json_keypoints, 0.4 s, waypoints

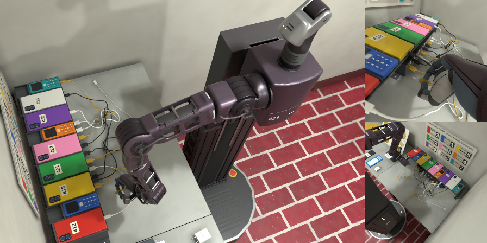R 58 -513 102, 0 -42 -91, -100 0 0, 0, tips 15 30 90, 16 46 92, 5 38 53, -9 36 47, -18 35 42. Base. Camera 569 -668 1450, -44 30 -84, 39 91 12
{"arm": {"points": [58.0, -462.8, 211.1, 67.7, -513.4, 102.2, 47.7, -513.4, 102.3], "thumb": [15.1, 29.6, 90.3], "index": [16.4, 45.9, 92.0], "middle": [5.5, 37.7, 52.7], "ring": [-8.6, 35.9, 46.6], "little": [-18.4, 35.3, 42.4]}, "base": [0.0, 0.0, 0.000]}

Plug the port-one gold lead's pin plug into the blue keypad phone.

{"arm": {"points": [57.9, -491.4, 203.1, 67.7, -543.5, 95.0, 47.7, -542.9, 94.8], "thumb": [16.3, 36.4, 87.2], "index": [17.1, 39.9, 88.2], "middle": [5.5, 37.7, 52.6], "ring": [-8.8, 36.1, 46.4], "little": [-17.9, 34.4, 43.0]}, "base": [0.3, 0.1, 0.000]}
